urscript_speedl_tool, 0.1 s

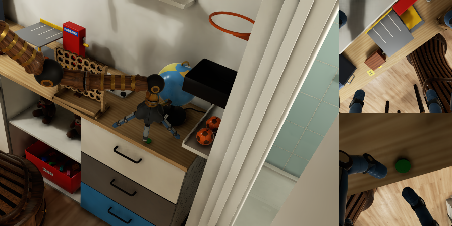R 68 1052 1168, -1 100 2, -7 2 -100, 42, tips 0 -31 163, 146 0 157, 0 30 163, -146 0 157. L -527 488 1742, 10 99 4, 92 -7 -39, 195, tips 0 110 179, 110 0 179, 0 -110 179, -110 0 179. Camera 1895, 10 61 78, 99 -17 0

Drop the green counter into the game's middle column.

speedl(in_tool([0.045, 0.012, 0.001, -0.03, 0.00, 0.01]), a=5) # right
rq_move(200) # right
set_thumb([0.000, 0.000, 0.000]) # right
set_index([0.000, 0.000, 0.000]) # right
set_middle([0.000, 0.000, 0.000]) # right
set_ring([0.000, 0.000, 0.000]) # right
speedl(in_tool([0.000, 0.000, 0.000, 0.00, 0.00, 0.00]), a=5) # left
rq_move(0) # left
set_thumb([0.000, 0.000, 0.000]) # left
set_index([0.000, 0.000, 0.000]) # left
set_middle([0.000, 0.000, 0.000]) # left
set_ring([0.000, 0.000, 0.000]) # left
